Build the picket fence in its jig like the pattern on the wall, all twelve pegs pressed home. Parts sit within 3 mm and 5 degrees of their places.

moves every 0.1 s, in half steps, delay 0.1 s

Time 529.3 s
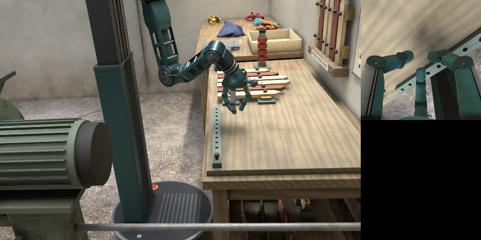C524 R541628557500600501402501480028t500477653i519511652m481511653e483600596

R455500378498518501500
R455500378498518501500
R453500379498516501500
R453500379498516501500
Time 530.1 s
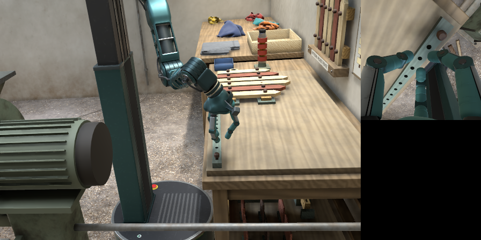C524 R522629505500600502400500504028t500477653i519511652m481511653e485590566

R487520466498504501500
R498510488
hold
hold
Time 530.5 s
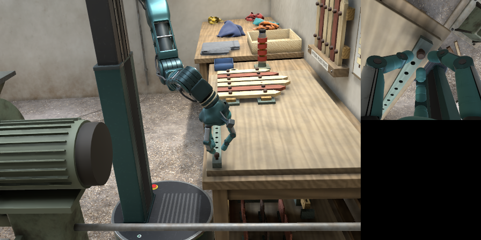C524 R518633496500600501400500509028t500477653i519511652m481511653e484586560

hold
R498516501498500501500
R498532501497502499500
R499532503
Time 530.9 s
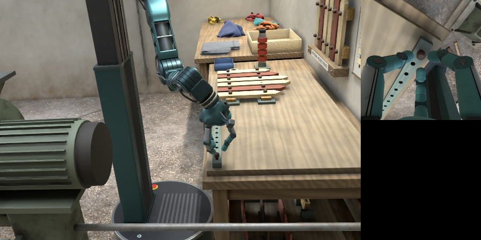C524 R518634496500600500400500509028t500477653i519511652m481511653e484587560

R501518502t500504500i499499501m503498500
R500508500t500506500i494496501m505497500
Rt500506500
R500500500t500506500m505497500
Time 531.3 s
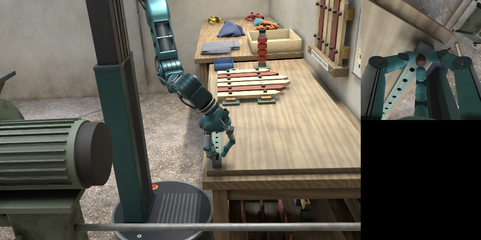C524 R518639496500600500400500510023t500480653i518510653m483510653e484587562

Rt500502499i498499499m502499499
Rt500513493i483490489m517490490
R500496500t500524485i470483476m529483477
R500476500t500528482i466481471m533481472
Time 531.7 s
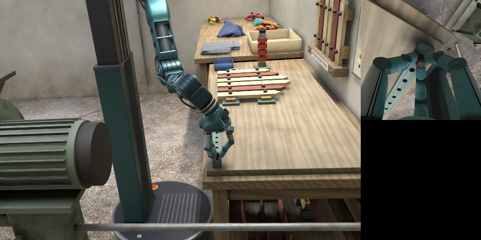C524 R518639496500600500400500510014t500485652i513507652m487508652e484587562

R501452504t500529480i465480468m536480468
R511436524500496500500t500530479i464479467m536479467
R523434549500492500500
R537450582500488500500
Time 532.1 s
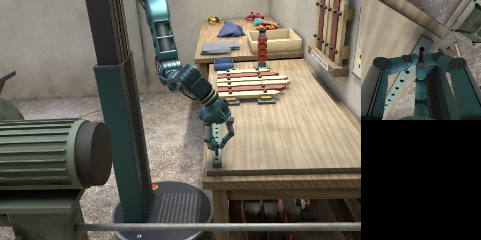C524 R519630498500600499400501508011t500486651i512507651m488507651e484588562

R547468609501484502500
R551484620503482501500
R554494623502482499500
R553500621502482499500
